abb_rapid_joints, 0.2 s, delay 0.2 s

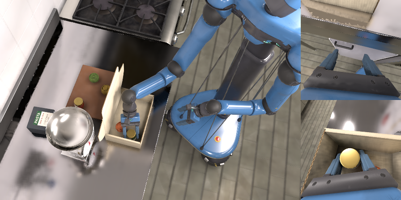R joints 6 25 81 33 -83 126, 670 -156 909, 40 50 -77, 78 -63 -1, 53. L joints -38 -14 119 8 -64 163, 389 -63 861, 45 -50 -74, -80 -60 -8, 76. Torso joints 676. Base. Camera 1022 232 2469, -33 -27 -90, -71 70 5
T_ROB_R: MoveAbsJ [5.9,25.2,81.1,32.8,-83.1,126.2], vmax, fine, tool0;
T_ROB_R: g_MoveTo 53.2;
T_ROB_L: MoveAbsJ [-38.4,-13.6,118.8,7.5,-63.5,162.8], vmax, fine, tool0;
T_ROB_L: g_MoveTo 76.0;
Set_torso [675.6];
Set_base [0.0,0.0,0.0];

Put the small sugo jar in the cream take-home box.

T_ROB_R: MoveAbsJ [5.9,25.2,81.0,32.8,-83.0,126.3], vmax, fine, tool0;
T_ROB_R: g_MoveTo 68.2;
